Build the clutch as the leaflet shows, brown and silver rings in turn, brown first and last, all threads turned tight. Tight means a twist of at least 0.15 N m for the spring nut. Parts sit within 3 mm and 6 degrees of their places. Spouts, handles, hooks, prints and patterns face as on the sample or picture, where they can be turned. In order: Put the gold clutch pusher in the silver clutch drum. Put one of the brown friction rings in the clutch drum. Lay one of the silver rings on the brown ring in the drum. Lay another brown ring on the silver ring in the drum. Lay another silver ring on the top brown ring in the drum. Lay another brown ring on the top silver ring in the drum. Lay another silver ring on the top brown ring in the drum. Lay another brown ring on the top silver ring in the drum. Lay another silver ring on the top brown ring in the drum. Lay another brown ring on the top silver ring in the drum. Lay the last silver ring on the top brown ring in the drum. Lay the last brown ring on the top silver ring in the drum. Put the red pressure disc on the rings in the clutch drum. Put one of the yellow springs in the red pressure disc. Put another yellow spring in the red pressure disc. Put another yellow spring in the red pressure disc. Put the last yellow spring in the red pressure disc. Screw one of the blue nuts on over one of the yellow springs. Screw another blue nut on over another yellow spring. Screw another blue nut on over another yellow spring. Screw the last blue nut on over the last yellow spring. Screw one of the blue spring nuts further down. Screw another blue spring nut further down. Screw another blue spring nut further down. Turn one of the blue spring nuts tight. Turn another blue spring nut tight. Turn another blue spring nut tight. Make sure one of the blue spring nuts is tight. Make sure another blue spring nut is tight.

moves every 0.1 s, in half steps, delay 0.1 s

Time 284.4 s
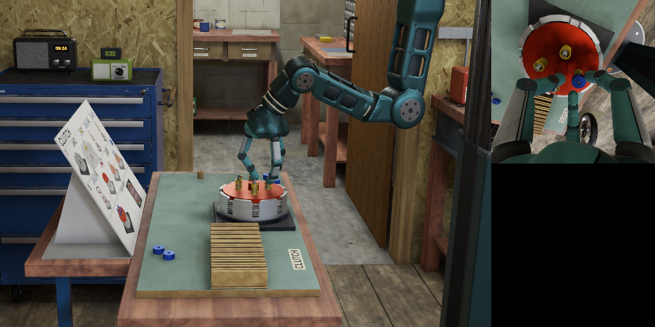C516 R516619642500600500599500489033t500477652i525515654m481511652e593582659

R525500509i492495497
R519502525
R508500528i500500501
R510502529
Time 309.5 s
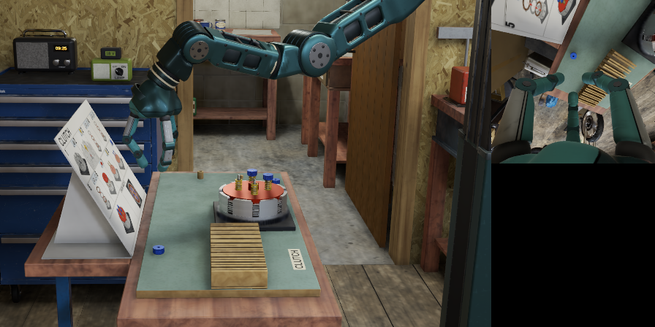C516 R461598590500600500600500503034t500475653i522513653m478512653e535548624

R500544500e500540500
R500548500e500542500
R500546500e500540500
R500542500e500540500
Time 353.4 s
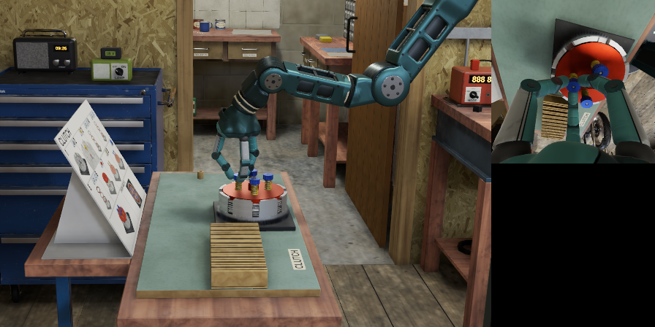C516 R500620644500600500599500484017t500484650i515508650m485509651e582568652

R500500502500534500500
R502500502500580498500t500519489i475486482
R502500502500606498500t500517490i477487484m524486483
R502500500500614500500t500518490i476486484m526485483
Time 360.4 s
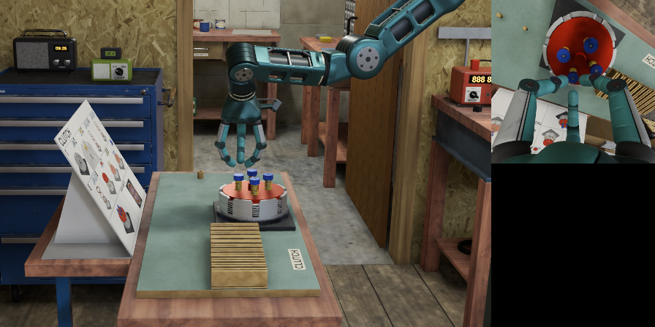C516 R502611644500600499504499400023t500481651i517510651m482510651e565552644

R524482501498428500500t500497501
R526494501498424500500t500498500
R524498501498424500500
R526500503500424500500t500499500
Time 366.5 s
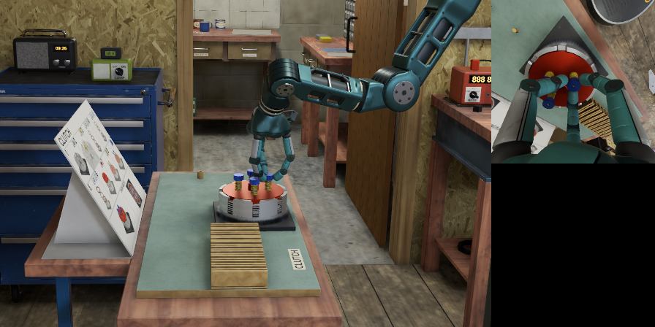C516 R517619645500600500546500411022t500481652i518510653m483510652e586570648

R500502500500384500500t500499501m499500500
R500502500500386500500t500504501i497498501m503498501
R500500500500392502500
R500498502500422502500t500505500i496498500m504498500
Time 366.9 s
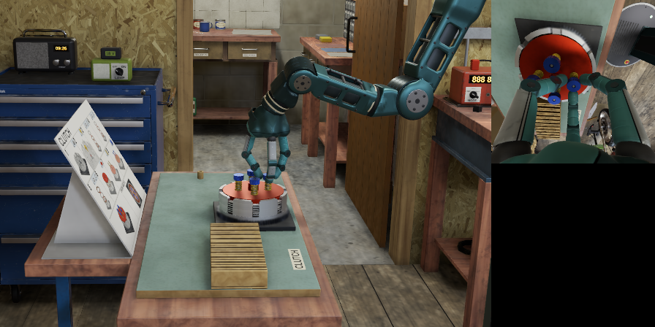C516 R517620645501600500596499473022t500482653i518510653m483510653e596575653

R500500502500464502500t500501499i500500499m505497499
R500502500500516500500t500508496i490494495m510494495
R502500500500564498500t500516491i478488487m522488486
R502500500500598498500t500524486i470483479m529483478
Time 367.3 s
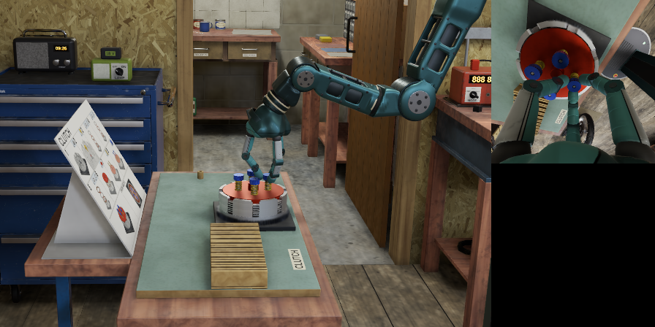C516 R517619645500600500599500486019t500484652i516509653m485509653e598576655

R502500500500612500500t500520489i475486484m525486483
R500498500500616500500t500520489i475486483m525486483
R500498500500616500500t500521489i474485483m526485482
R500498500502614500500i474485482
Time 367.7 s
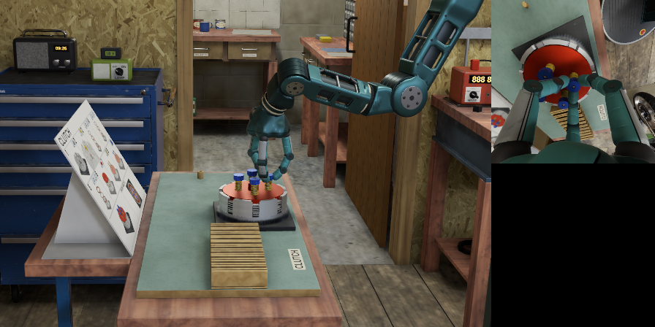C516 R517620645500600499560499420016t500485652i515509652m486508652e591573650

R500498500502608500500t500520489i475486483
R500498500500578500500t500510495i487493493m513493493
R500498500500536500500t500499500i500500501m500500501
R500498500500484500500i501500500m499500500
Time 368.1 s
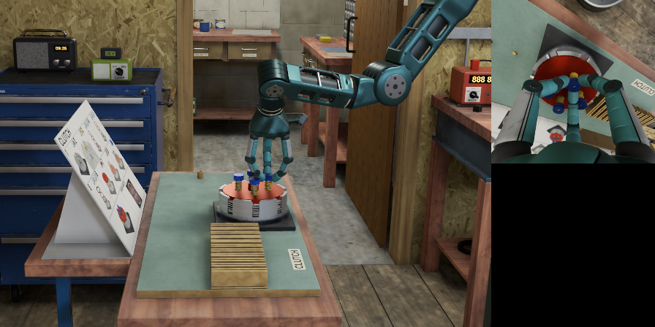C516 R517620645500600500501500400017t500484652i516509652m486508652e581566647

R500498500500436500500t500498500i501501500m499501500
R500500500500404500500t500498499i501501499m498501499
R500500498500390500500t500497499i502501499m498501499
R500500500500386500500m497502499
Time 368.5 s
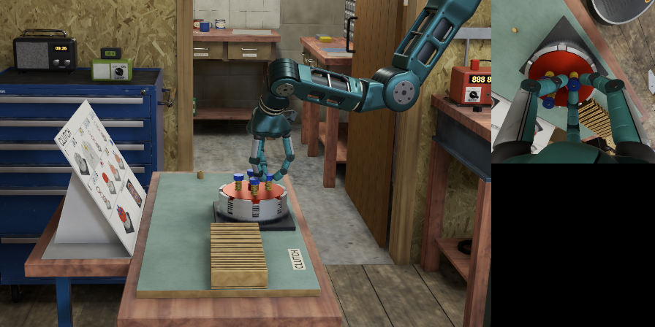C516 R517619645500600500546500411022t500481652i518510653m484510652e586570648

R500500500500384500500t500499501i500500501m499500500
R500500500500388502500t500503501i497498501m503498501
R502500500500392502500i496498500m503498501
R500500502500420502500t500505500i495497499m504498500
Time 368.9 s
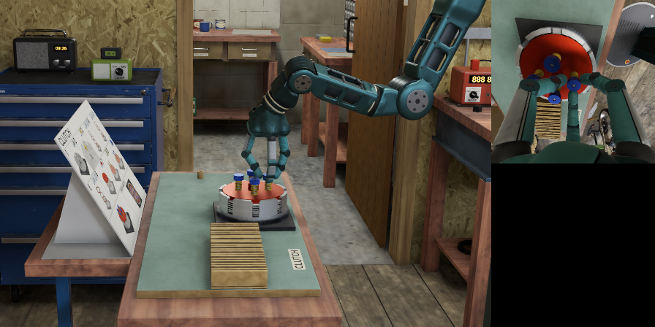C516 R517619644500600500596500473023t500481653i518510653m483510653e596575653

Rt500501500i499500499m505497500
R500502502500518500500t500506497i492495496m508495496
R502502500500566498500t500514492i480488488m520488487
R500502500500598498500t500518490i476486485m524486483
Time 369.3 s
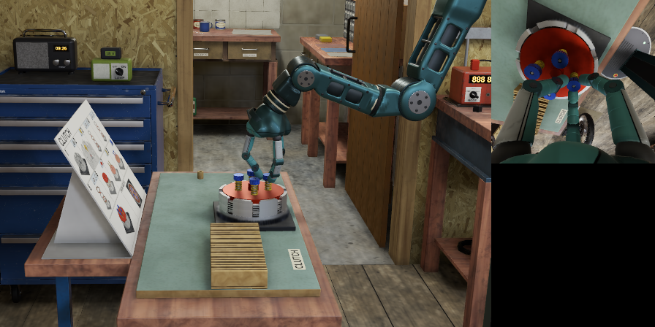C516 R517619645500600500599500486019t500483652i516509652m485509653e598576655

R500500502500612500500i477487486m523487485
R502498502500616500500t500519490i474485483m525486483
R502498500500616500500t500521488i472484480m527484480
R502498500502614500500t500523486i469482477m530483477
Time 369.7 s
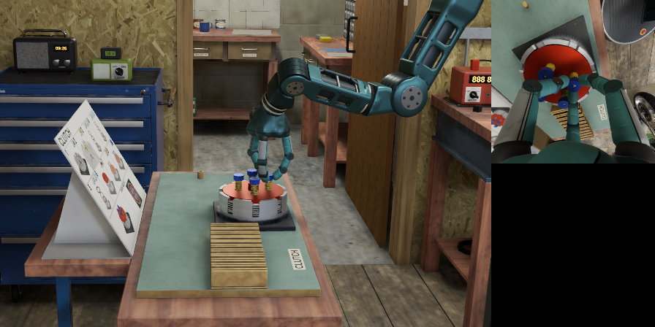C516 R517620645500600499560499420016t500484651i515509652m486508652e592573650

R500498500502608500500t500522488i472484480m529484479
R500498500500578498500t500511495i485492492m515491492
R500498500500538498500t500499500i500500501m500500501
R500498500500510500500i501501500m499500500
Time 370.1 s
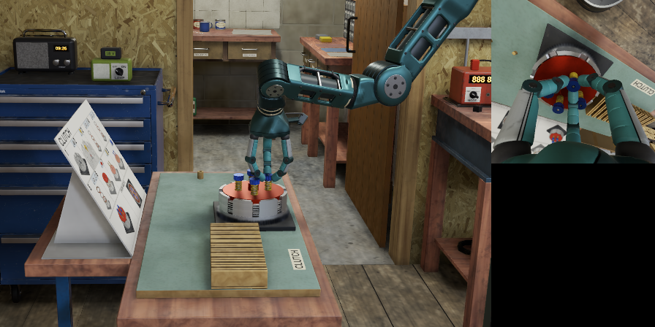C516 R517620645500600500501500400017t500484652i515509652m486508652e581566646

Rt500498500i501501500m499501500
Rt500498499i501501499m499501499
Ri502501499m498501499
hold
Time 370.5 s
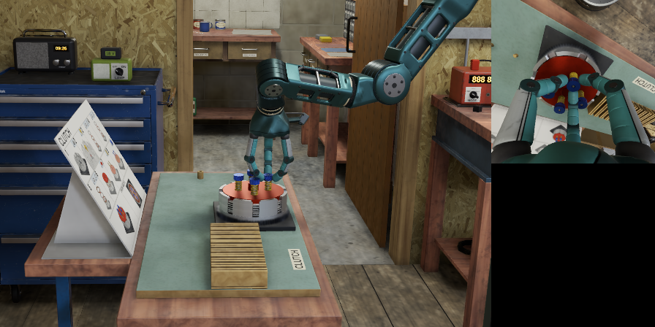C516 R517619645500600500499500400022t500481652i517510652m483510653e580566646

R500500500500474500500
R500500500500436500500t500499501m498501500
R502500500500404500500t500498501i501500501
R500500500500390500500
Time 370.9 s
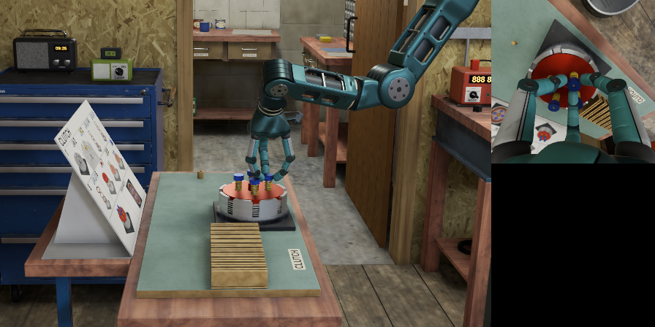C516 R517619645500600500528500404024t500480652i518511652m483510652e583568647

R500502498500384500500
R500500498500384502500
R500500500500388502500t500504501i496497500m503498501
R500500502500392500500
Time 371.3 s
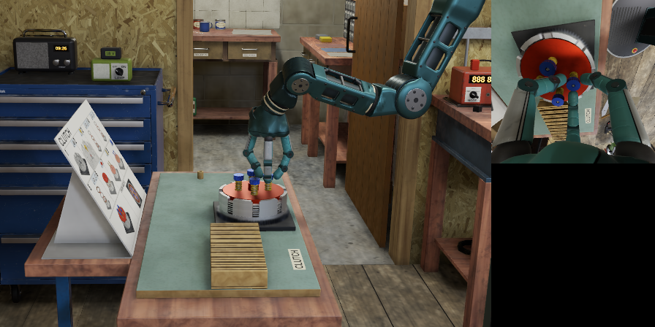C516 R517619644500600500589500455027t500479652i519511653m481511652e594575652

R500500502500422500500t500505500i495497500m504498500
R498500502500464502500t500501500i500500499m505497500
R500500500500518500500t500502499i497498499m502499499
R500500500500566500500t500512495i485491492m514492492
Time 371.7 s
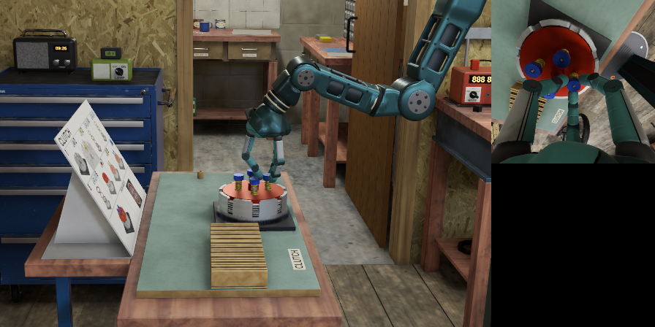C516 R517619645500600500600500497021t500482653i517510653m484509653e598576655

R500502500500596500500t500519490i476486486m523487485
R500500500500610500500t500519490i477487485m523487485
R500500500500616500500t500520489i475485483m524486484
R500498500500618500500t500522487i473484480m527484481
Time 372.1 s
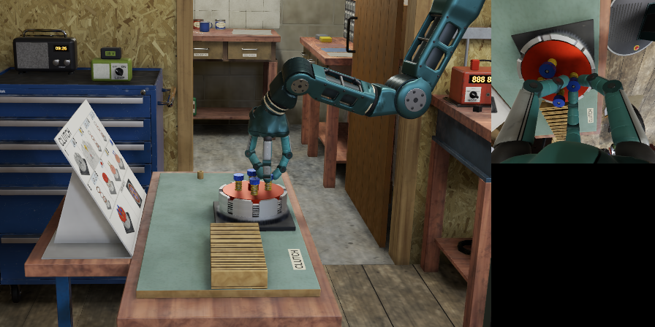C516 R517620645500600499576500435017t500484652i515509652m486508652e594575652

R500498500500614500500t500525485i470483478m529483478
R500498500500608498500
R500498500502580498500
R500498500502542498500
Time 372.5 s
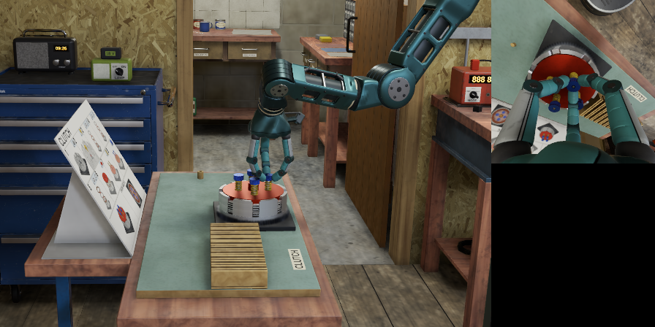C516 R517620645500600499509499400016t500484652i515508652m486508652e583568647

hold
hold
hold
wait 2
R500496500
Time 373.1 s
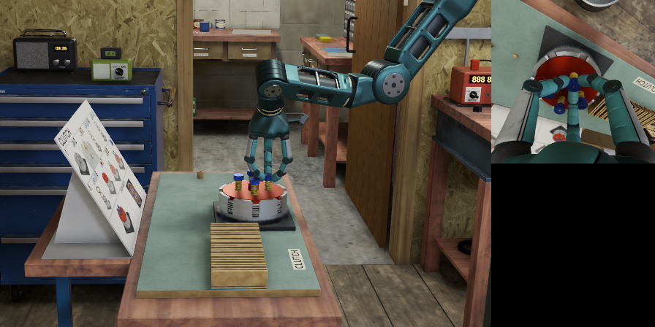C516 R517620645500600500500500400016t500484652i515508652m486508652e580566646

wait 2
Rt500518491i478487486m521487487
R500498500500494502500t500505498i493496497m507496497
R500498500498462502500t500499500i501500500m499500500
R500498500498426500500t500499500m499501500
R500500498500400500500t500499499i501501499m498501499
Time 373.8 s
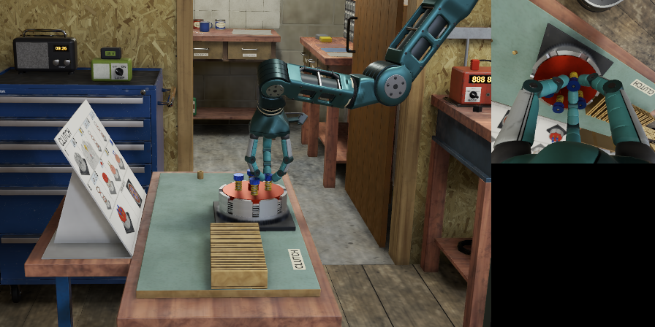C516 R517619645500600500510500401018t500483653i516509653m485509652e582567647

R500500498500388500500t500498499i501501499m498501499
R500500500500384500500t500498499i502501499m498501499
R500500500500386502500i498499500m501499501
R502502500500390502500t500499500
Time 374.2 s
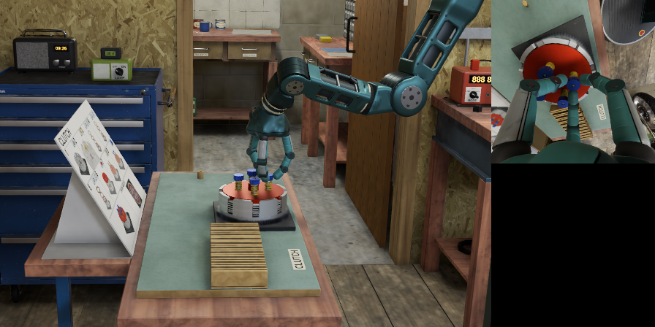C516 R517619644501600499576499435024t500480652i518510652m483510651e592574651

R500500502500402502500t500499501
R498500502500440502500t500499501i501501500m504498500
R498500502500486500500m504497500
R500502500500538500500t500508496i488493494m512493494
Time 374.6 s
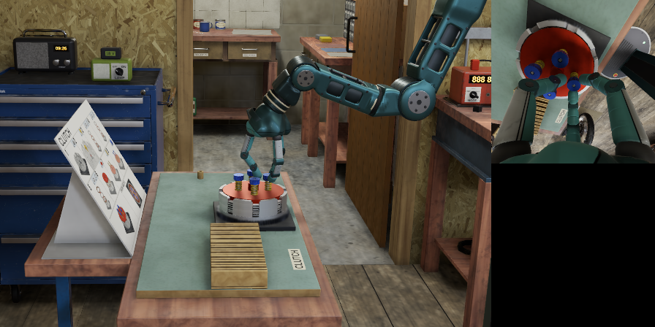C516 R517619645500600500600500494023t500479652i518510653m484509653e598576655

R502502500500578500500t500518491i476486486m522487485
R502500500500602500500t500524486i468482478m530482476
R498498502500612498500t500522488i471483479
R498498502502616498500i472484480m528484479
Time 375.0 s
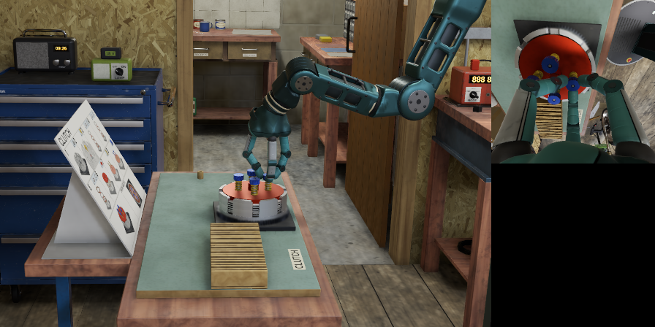C516 R517620645500600499588500452016t500482651i514508651m487508652e595575653

R499498504502618498500m526485480
R499498504502612500500
R501498504502600500500m525485481
R505498505500564498500t500523487i471483478m523486482
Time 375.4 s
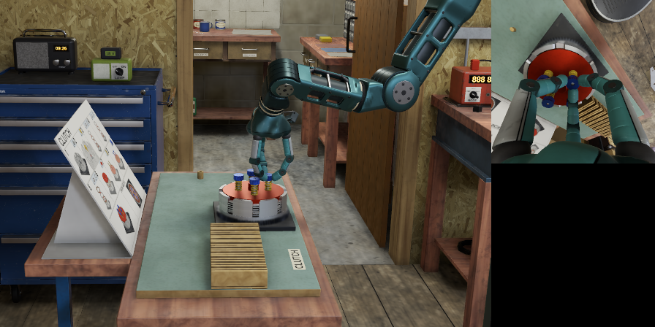C516 R517619644499600499527500404016t500482651i515509652m489506650e584569647

hold
Rt500522487i470482477
R504500503i471482478
Rt500517491i477486485m520488487
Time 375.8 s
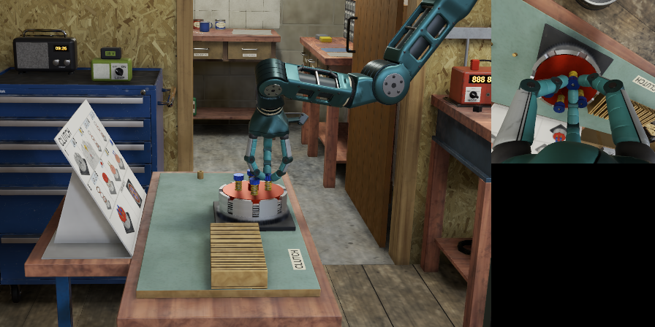C516 R517619644500600500499500400016t500483651i515509651m488507651e580566646

Rt500506497i492495496m507496496
Rt500499500i501500500m500500501
Rt500498500m499500500
Rt500498500i501501500
Rt500498500i502501500m500500499
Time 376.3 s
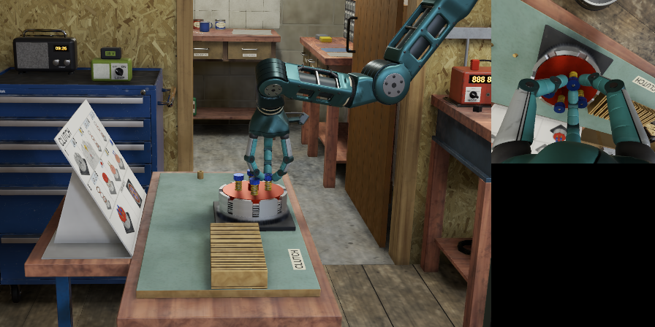C516 R517619645500600500499500400021t500481651i517510652m485509652e580566646

Rt500498500m500500499
Rt500499500m500500499
hold
Rt500501500
R500498500m501499499
R500492500
R498484500
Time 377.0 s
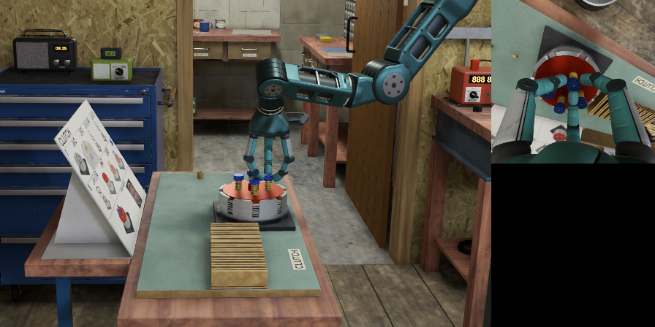C516 R517619645500600500499500400024t500480651i518511652m484509651e580566646

R492474498501494504500
R485466495501486506500t500499500m499501500
R475466484499484506500t500498501i501501500m496502501
R467472475499486504500m496502502
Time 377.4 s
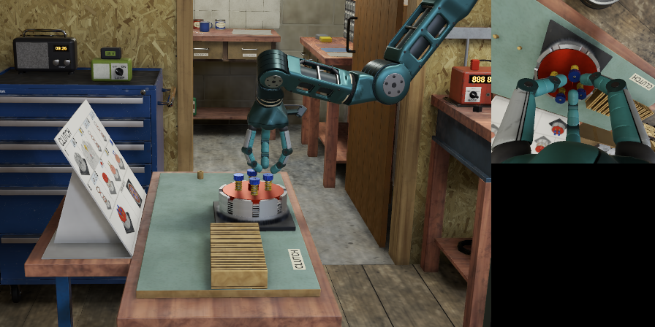C516 R515614644497600500505500400023t500480651i518511652m484509650e580566646

R468488467500492500500t500498501
R477504464501500496500m498501501
R488512471501508494500
R498512481499510496500
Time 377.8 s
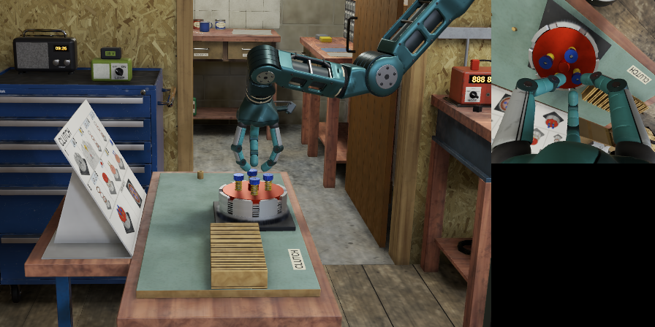C516 R509612637498600500508500400028t500478652i519511652m481511652e575561642

R502508492498508498500
R502504498
hold
hold
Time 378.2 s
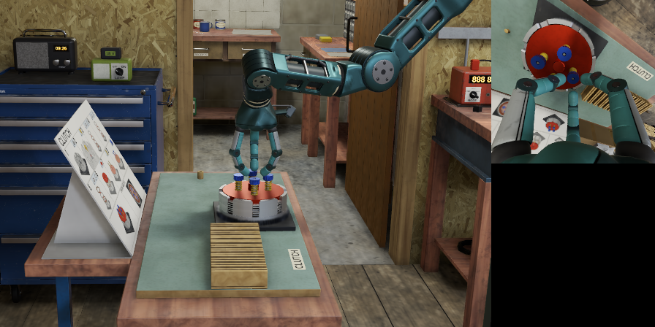C516 R510613636500600500504500400029t500477652i520511652m480511652e572558641

hold
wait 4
R500508500
R502516502
R502522502
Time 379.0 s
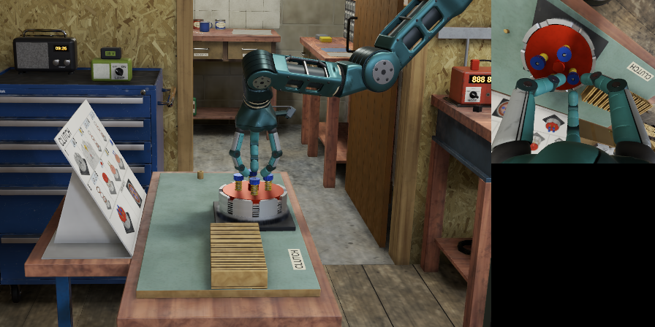C516 R510615636500600500504500400029t500477652i520511652m480511652e572558641

R502524500
R500520500
R500514498
R501506488502500500500
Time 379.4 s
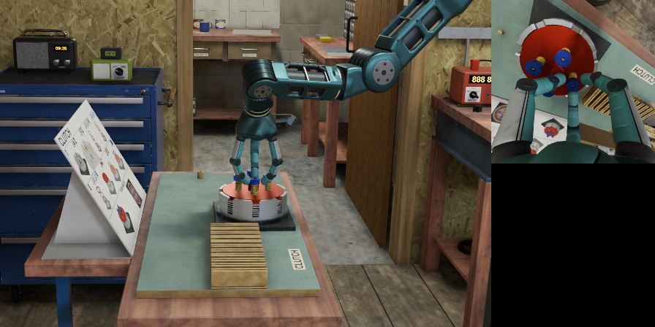C516 R510619636500600499504499400029t500477652i520511652m480511652e573558641

R505502477
R513498476
R519500486
R521502506
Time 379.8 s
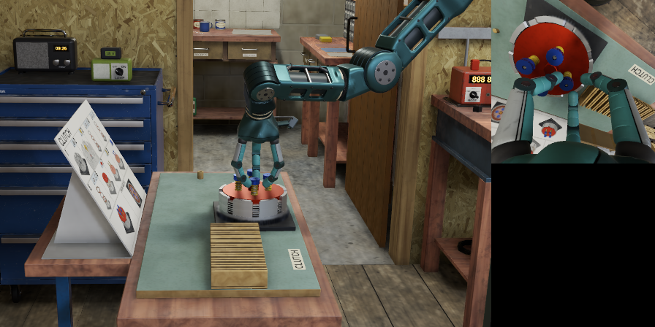C516 R511619633500600501504501400032t500472654i520511652m480511652e573558639

R515502526t500506498
R504500531t500504499
R492500529t500501500
R490502530t500499501
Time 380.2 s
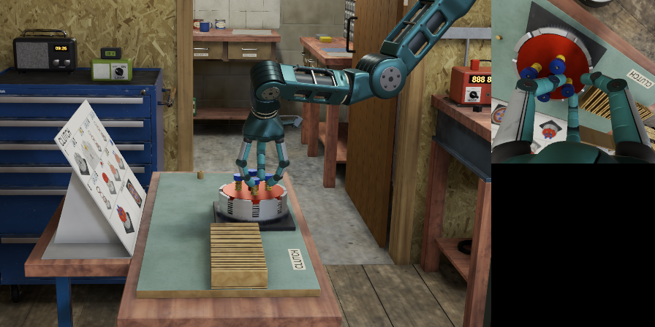C516 R513619636499600500505500400032t500478652i520511652m475514654e576562641

R490502529m507496498
R482502517m508495498
R473500501m509495498
R474498486
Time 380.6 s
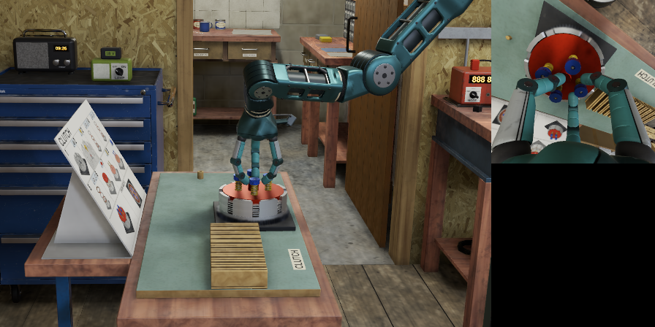C516 R510620640500600500504500400030t500477653i520511652m479512653e574560643

R482498478m501500500
R479500475i498499500m498501501
R480500477i495497499
R495500476m498501500
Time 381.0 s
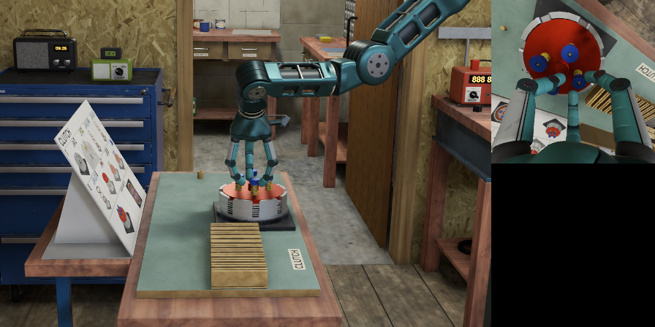C516 R506620636500600500504500400033t500477653i526515654m482511652e569554640

R514500474i492496498
R526500485i494497498
R529500496i499500499
R531502496i501501500
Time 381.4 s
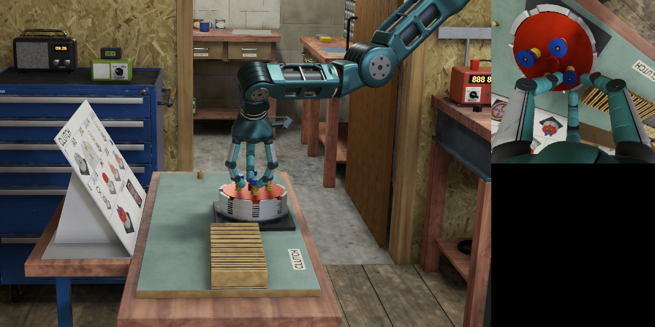C516 R508619633499600501504501400030t500473654i518510652m480511652e570555638

R530500494t500505498
R523500507t500506497
R514502523t500507497
R502502531t500503498
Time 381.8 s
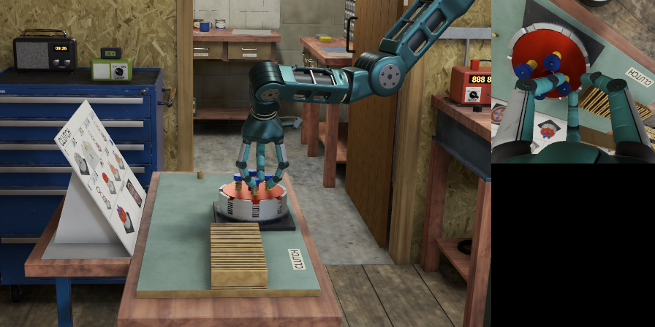C516 R513619634499600500504500400029t500477652i519511652m480511652e575560640

R492500529t500499500
R489500532t500498501
R489502532m506497498
R479502520t500499501m508495498
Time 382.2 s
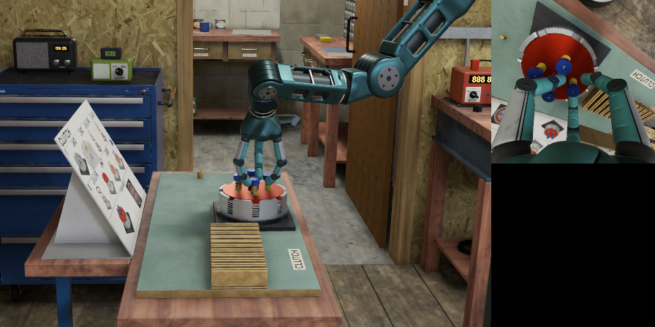C516 R512619638499600500505500400034t500477652i520511652m474515654e576561642

R471500502m509495497
R475498484
R485500476m501500500
R481500474m498501501
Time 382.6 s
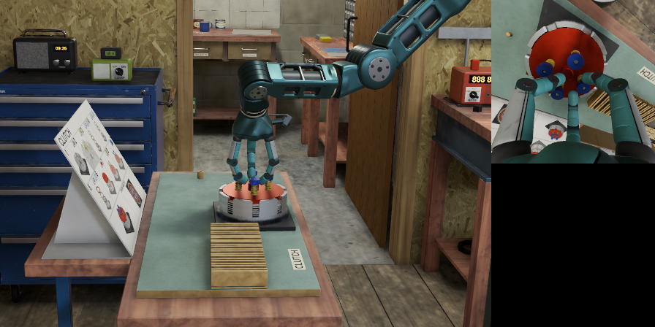C516 R508620640501600501504501400030t500477652i522513653m482510651e571557642

R477500473
R492500472i494497498
R512500472i493496498
R526500485i495497498
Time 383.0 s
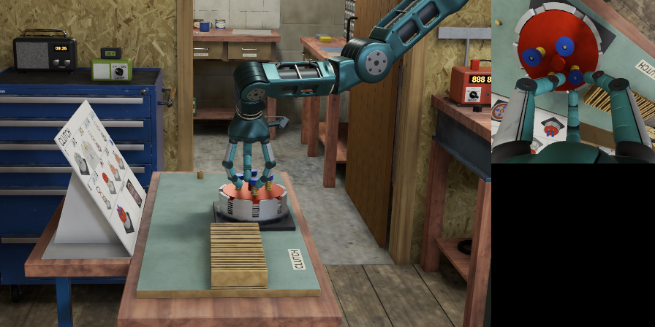C516 R506620634500600500504500400031t500477652i522512653m480511652e568553639

R529500498i499499500
R533502497t500503499i501500500
R532500494t500505499
R525500507t500506498
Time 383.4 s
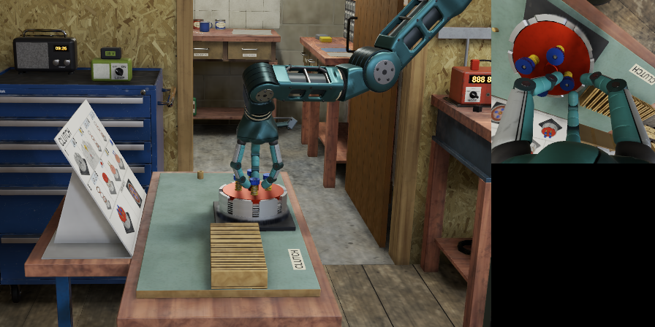C516 R511620633500600500504500400032t500472654i519511652m480512652e573558639

R515500524t500507498
R500500531t500503499
R488502526t500499500
R481502514
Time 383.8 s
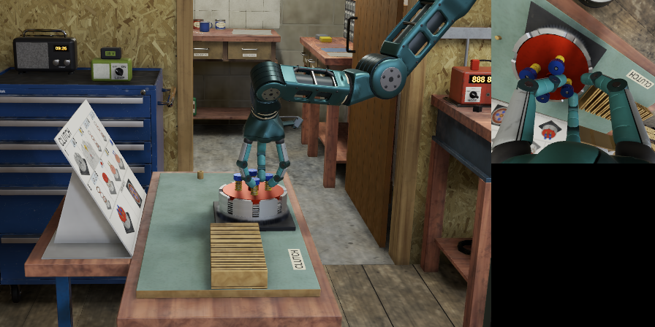C516 R513620636500600500505500400031t500479652i520512652m476514654e576562641

R478500499m506497498
R485498495m506496498
R493498494
R501500496m501500500
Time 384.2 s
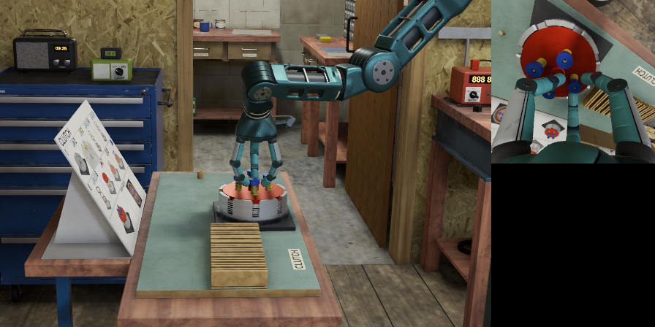C516 R510620637500600500504500400029t500477652i520512652m481511652e573558641

Rm499501500
R500500500500492500500m499500500
R498500500498456500500t500503499i495497498m505497498
R498498498498418500500t500501500i499500500m501500500
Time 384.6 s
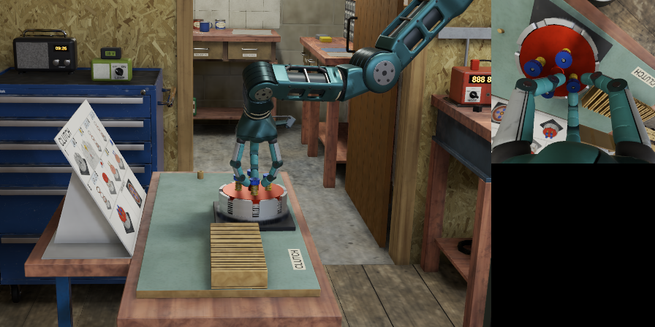C516 R510620636500600500509500400029t500477652i520512652m480511652e573558641

R500500498500394500500t500505498i493496497m507496497
R500498498500388502500t500500501i501500501m500500501
R502500500500388500500t500503501i498499501m502499501
R500500502500396502500t500497502i503502502
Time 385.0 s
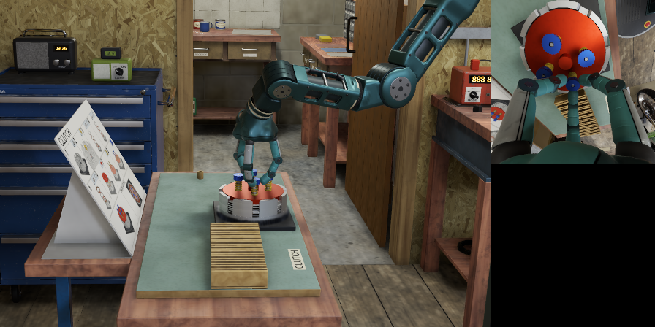C516 R510619635500600499574499433022t500479652i517510651m484509651e583567645

R500500502500434502500t500498500m503498501
R500500502500482502500i502501500m504498500
R500500502500530500500t500503499i497498499m502499499
R500502500500564498500t500513495i485491493m513492492
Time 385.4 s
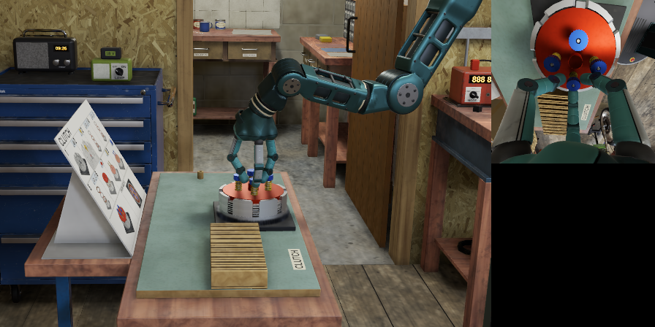C516 R509619636500600499593500462025t500477652i519511653m485509653e589571649

R500500500500592498500t500522490i474485484m524486483
R500500502500608498500t500525486i471483479m530483477
R500500502502616500500t500519490i479488486m523487484
R500498502502614500500t500516492i482489489m520488487
